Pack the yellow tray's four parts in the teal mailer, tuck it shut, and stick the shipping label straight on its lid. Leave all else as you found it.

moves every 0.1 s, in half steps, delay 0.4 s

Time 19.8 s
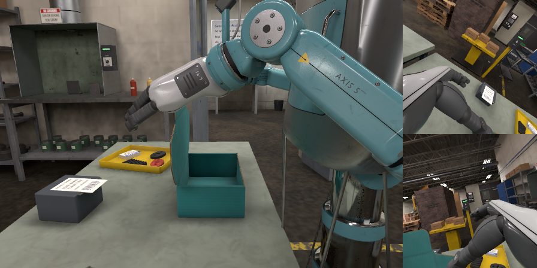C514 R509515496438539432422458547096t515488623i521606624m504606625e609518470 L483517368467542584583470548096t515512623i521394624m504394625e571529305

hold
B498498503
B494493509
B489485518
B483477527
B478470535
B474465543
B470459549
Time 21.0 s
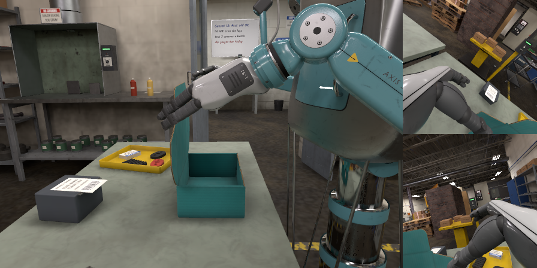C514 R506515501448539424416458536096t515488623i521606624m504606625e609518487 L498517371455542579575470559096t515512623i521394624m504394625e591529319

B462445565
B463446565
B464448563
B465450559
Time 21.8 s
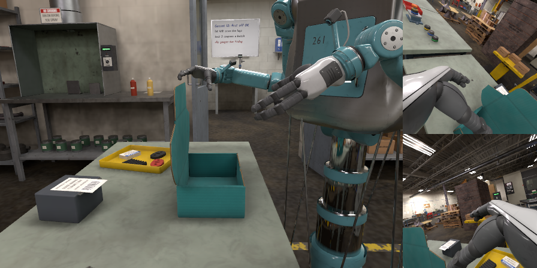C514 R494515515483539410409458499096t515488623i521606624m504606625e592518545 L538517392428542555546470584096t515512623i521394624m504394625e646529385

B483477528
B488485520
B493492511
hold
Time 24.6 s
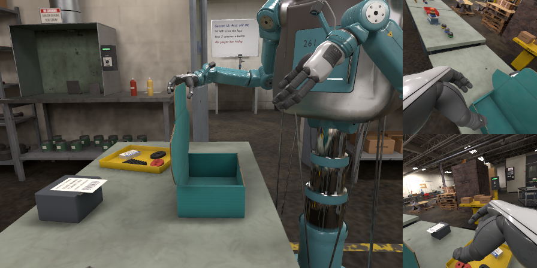C514 R477530521486560421403477500041t515508624i516584625m506543574e577514572 L543515403444566549534464587065t515492625i521413626m504411625e634523401

R466546506522528482500 L470494490484518531500i500497500
R466546506523528484500 L468494489483518529500
R466546506523526484500 L465494488482520525500
R465544504525526483500 L460492487480522521500
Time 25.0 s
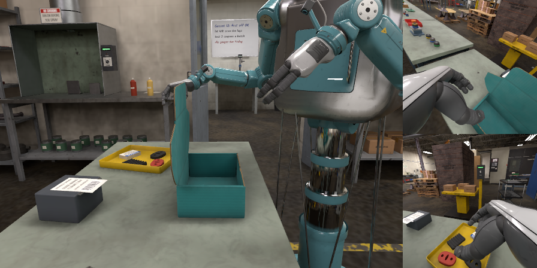C514 R470538522481572433402487513034t515513624i516579625m506544574e574515570 L536514402445566551550477583054t515486625i521418625m504416625e633522398

R465544504523526484500 L455490487477524516500
R470540504520522486500 L451486485475526513500
R479530503516516488500 L449486484475526508500
R485518502509510492500 L446486484475526506500
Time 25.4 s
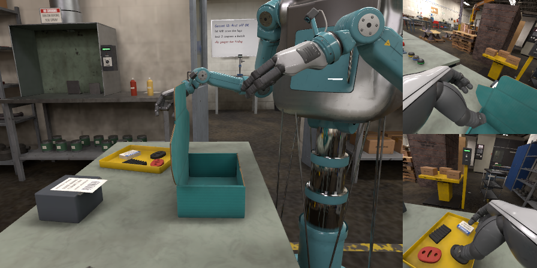C514 R462550524480585452406496534036t515512624i516582625m506544575e565524557 L527512399440561552567502575060t515490625i521416625m504415625e636521395

R494508501505506497500 L445486486474528504500
R498502501 L445486486474528504500
L447486485474526504500
L446486484474526504500
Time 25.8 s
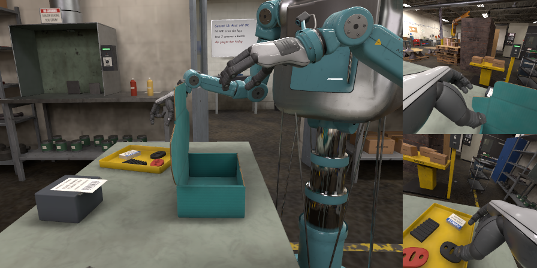C514 R457557525482592464411500545036t515512624i516582625m506544575e558526549 L516509395446567551579520558060t515490625i521416625m504415625e628513388

L444486485473526502500
L445486486473526502500
L448486487473528502500
L452488487473528502500
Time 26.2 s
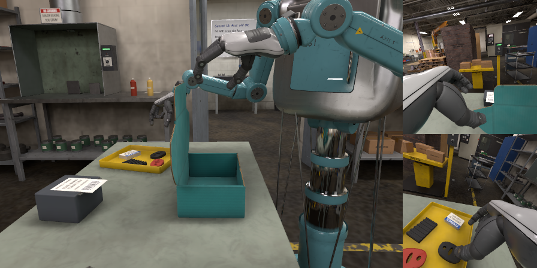C514 R457557525482592465411500546036t515512624i516582625m506544575e557527549 L506507393454575548588530538060t515490625i521416625m504415625e619505383

L461492486472526503500
L475496485473526505500
L492502484474526504500
L511508484473526502500
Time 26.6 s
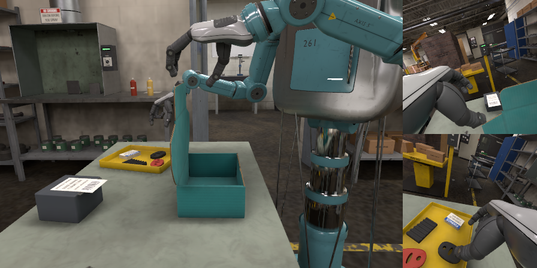C514 R457557525482592465411500546036t515512624i516582625m506544575e557527549 L495504389462583541592536513060t515490625i521416625m504415625e606493382

L532514483473528502500
L550520482473528502500
L566526481473528502500
L576530482473528502500
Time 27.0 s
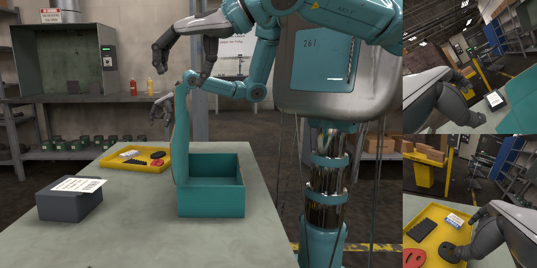C514 R457557525482592465411500546036t515512624i516582625m506544575e557527549 L491504386467589531591538487060t515490625i521416625m504415625e596483385

L581530484473526502500
L584530484475526501500
L586532483475528501500
L585532482475528501500
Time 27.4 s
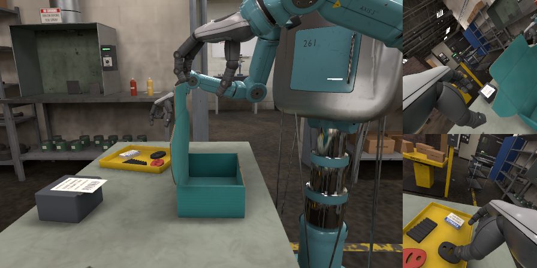C514 R457557525482592465411500546036t515512624i516582625m506544575e557527549 L503509381471594519585535460060t515490625i521416625m504415625e601485381

L585532482475528501500e569510475
L583532483475528501500
L586534483475528501500
L584532484475528501500
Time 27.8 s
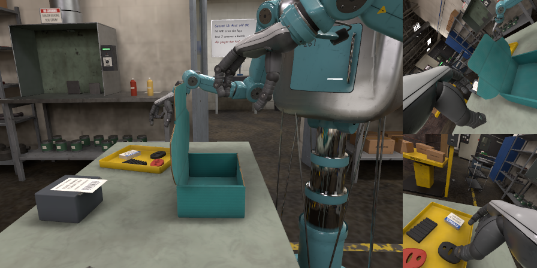C514 R457557525482592465411500546036t515512624i516582625m506544575e557527549 L523517377471596504572525436060t515490625i521416625m504415625e619493373

L581530484475526501500
L572528484479524501500
L556522488484518500500
L535514493488512500500
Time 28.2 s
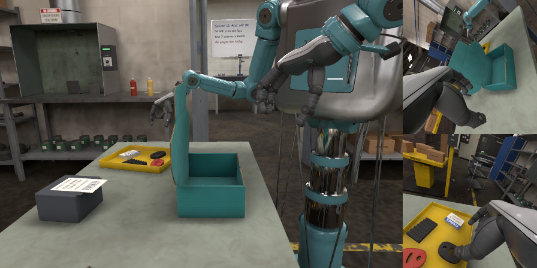C514 R457557525482592465411500546036t515512624i516582625m506544575e557526549 L539523373469595493559513420060t515490625i521416625m504415625e631494370

hold
hold
hold
L500500500
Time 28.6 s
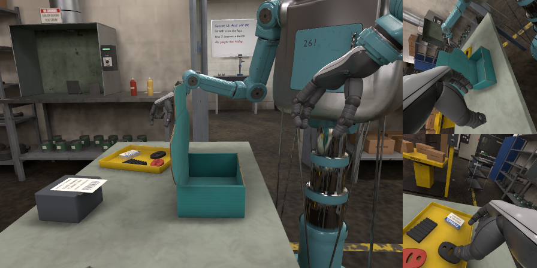C514 R457557525482592465411500546036t515512624i516582625m506544575e557527549 L554528370466593483545500411060t515490625i521416625m504415625e646494368

hold
R500510500e502514487 L500510500e498514501
R500526500e504534472 L500526500e496536505
R500542500e504548467 L499542498e496552505
R499548498e503552470 L499550498e496556505
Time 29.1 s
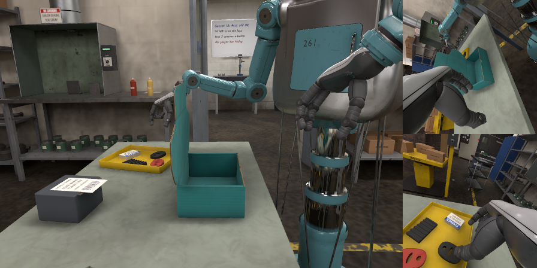C514 R457557525482592465411500546036t515512624i516582625m506544575e557527549 L554528370466593483544500410060t515490625i521416625m504415625e646494368

R500550500e504550472 L500550500e498556504
R500544500e502548476 L501544502e498552501
R500530500e499546479 L500528500e496546498
Re499530482 Le496528498
